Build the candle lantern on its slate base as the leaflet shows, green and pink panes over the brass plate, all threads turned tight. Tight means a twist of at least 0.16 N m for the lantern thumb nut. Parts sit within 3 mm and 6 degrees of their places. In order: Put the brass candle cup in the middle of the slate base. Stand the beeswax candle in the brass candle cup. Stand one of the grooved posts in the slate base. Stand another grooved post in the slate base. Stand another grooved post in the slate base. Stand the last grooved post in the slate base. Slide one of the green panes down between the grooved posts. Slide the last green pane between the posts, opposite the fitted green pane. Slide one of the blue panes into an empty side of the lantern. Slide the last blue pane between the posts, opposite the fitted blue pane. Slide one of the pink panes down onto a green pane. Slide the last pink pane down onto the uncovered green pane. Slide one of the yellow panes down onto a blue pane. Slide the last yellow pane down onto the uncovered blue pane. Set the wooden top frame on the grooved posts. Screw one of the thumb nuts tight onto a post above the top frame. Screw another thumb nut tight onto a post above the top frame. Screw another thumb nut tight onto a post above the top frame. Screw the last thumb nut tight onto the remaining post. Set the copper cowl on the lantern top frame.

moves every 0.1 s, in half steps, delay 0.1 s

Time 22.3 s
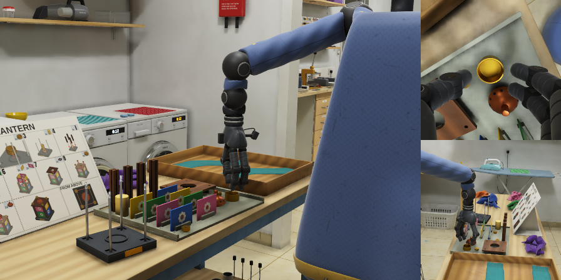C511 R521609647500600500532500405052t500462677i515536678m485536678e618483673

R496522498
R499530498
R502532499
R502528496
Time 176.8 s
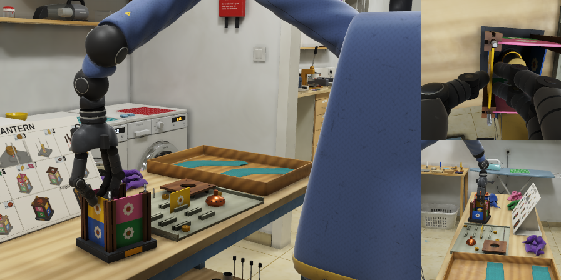C511 R437592543502600503572496569005t500486677i515513678m485513678e514448594

Rm500502500
hold
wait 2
R500494497
R500478497
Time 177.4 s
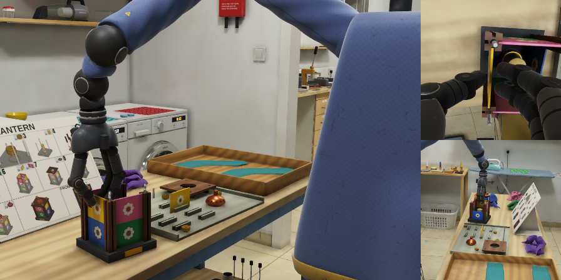C511 R437592543502600503572496569012t500482677i515517678m485516678e514448594

R500456497
R502428496
R503412500500502500500
R509406511500510500500
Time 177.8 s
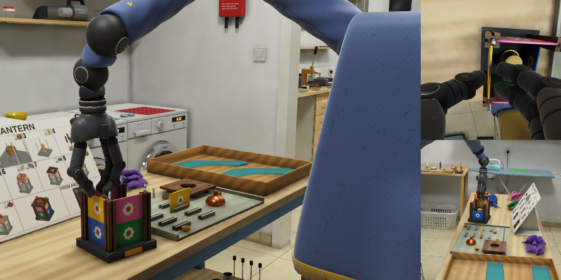C511 R437583543502600503572497569012t500482677i515517678m485516678e518443594

R517420527500520500500
R532460556500530500500e544484544
R546498579500540500500e544504570
R552524589500544500500e542520584
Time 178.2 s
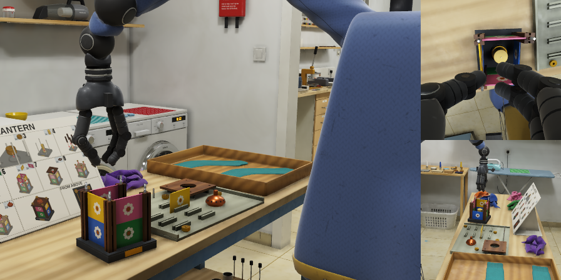C511 R440568547501600503578497562012t500482677i515517678m485516678e528436599

R553530588500546500500e542528587
R553534588500546500500e545532584
R553534585500546500500e545532582
R552534584500546500500e547532578
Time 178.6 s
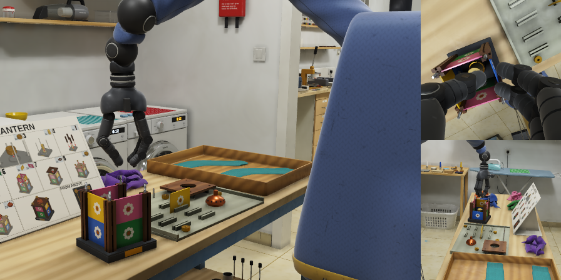C511 R450573566501600502594498534012t500482677i515517678m485516678e537440617

R551532585500544500500e549534574
R552534587500544500500e552536571
R552534587500544500500e555536568
R551534585501546502500e556536566
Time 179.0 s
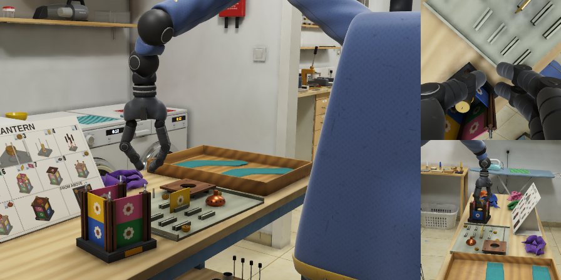C511 R462582587501600500600499498012t500482677i515517678m485516678e549447633

R551534585501546502500e557538562
R551536585501546502500
R550538581500544500500e559564570
R545542574502540499500e554576570
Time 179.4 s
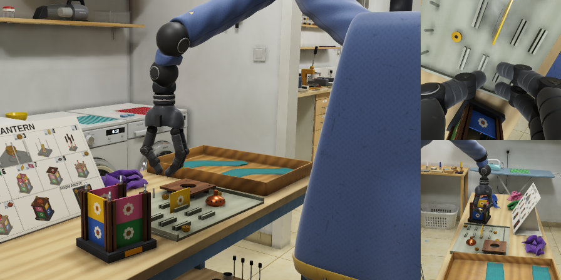C511 R473590605500600499594500465012t500482677i515517678m485516678e562454646

R539546564503536500500
R525542541503530500500
R512530518501520502500
R504516505502510499500
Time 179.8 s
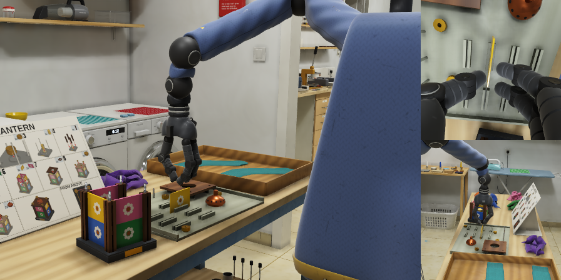C511 R481599619500600499581500442012t500482677i515517678m485516678e572466658

hold
R500498497
R500498497501500502500
hold
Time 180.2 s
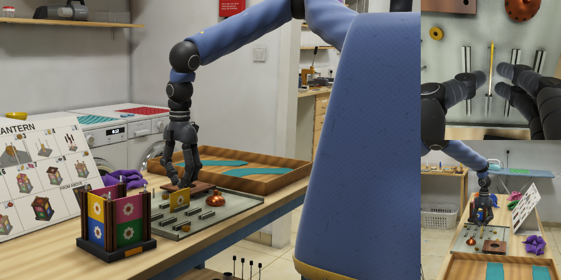C511 R481602620500600500579500438012t500482677i515517678m485516678e571468659

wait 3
R500496497
hold
hold
R500500497
R500512497
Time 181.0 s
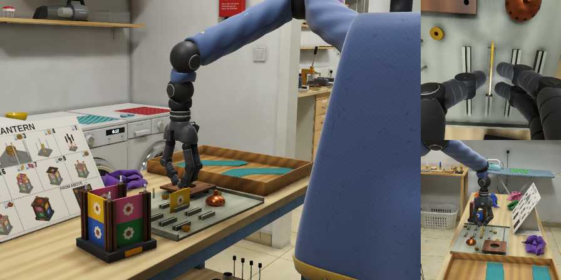C511 R481602620500600500579500438012t500482677i515517678m485516678e572468659

R500526497
R500532497
R502530496
R502518496
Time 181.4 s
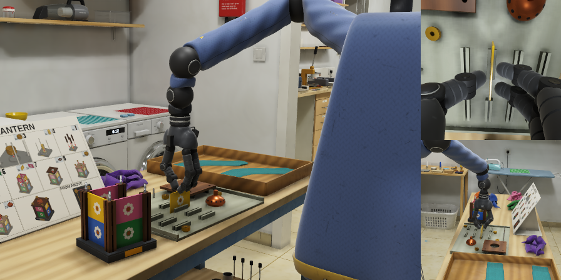C511 R481606620500600500579500438012t500482677i515517678m485516678e570471659

R502504499500500500500e496504501
hold
R500496497
Rt500504500i500496500m500496500
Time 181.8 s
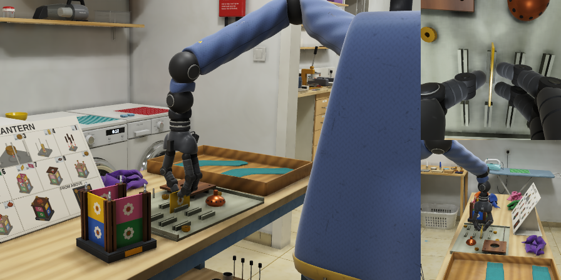C511 R481609620500600500579500438012t500482677i515517678m485516678e569472660

R500498497t500505500i500495500m500495500
Rt500505500i500495500
Rt500505500i500495500m500495500
Rt500505500i500495500m500495500
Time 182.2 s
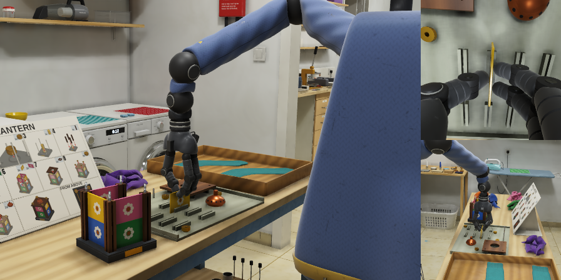C511 R481609620500600500579500438004t500486677i515512678m485512678e569472660

Rt500500499i500495500m500495500
Rt500505497i500496498m500496498
Rt500511495i500492496m500493496
R500494497t500517493i500490495m500491495
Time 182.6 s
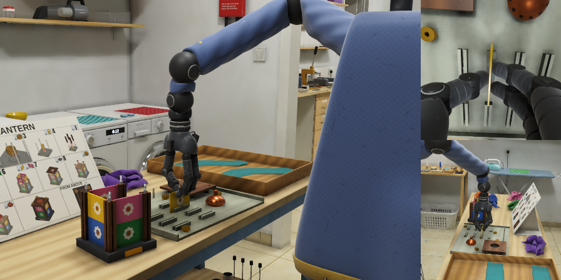C511 R481609620500600500579500438000t500487677i515509679m485509678e569472660

R500478497i500490495
R499458496500498500500i500489495m500489495
R492442481500482500500
R485434463499466498500e489456473
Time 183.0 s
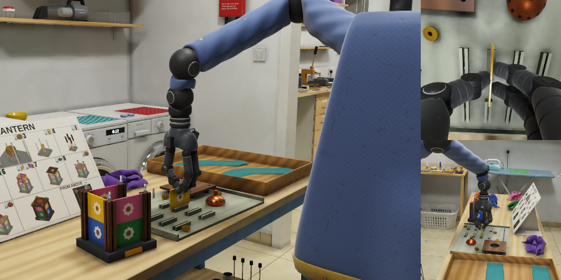C511 R481605620500600500579500439000t500490676i515510678m485510678e571470659

R476434445500456497500
R472438433500452497500
R469446427499450498500
R469452427499452498500e459462459
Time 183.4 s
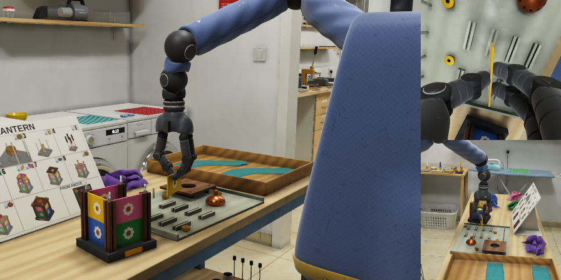C511 R477592610501600500593499464000t500490676i515510678m485510678e566460652

R468452425500452500500e458462454
R467452424500452500500e458462451
R468456425499452498500e458468451
R468454425499452498500e459466449
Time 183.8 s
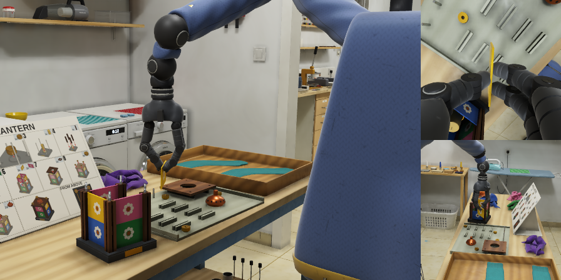C511 R470583595501600500600499498000t500490676i515510678m485510678e557451642

R468454423499452498500e459466446
R468454423499452498500
R468456423500452500500
R467458424500452500500
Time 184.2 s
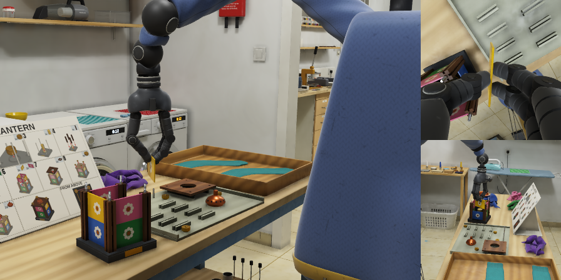C511 R463574579502600501594497533000t500490676i515510678m485510678e549443630

R468466423502454499500
R468476425500458497500e461478439
R478498444499468498500e468492457
R488514469500478500500
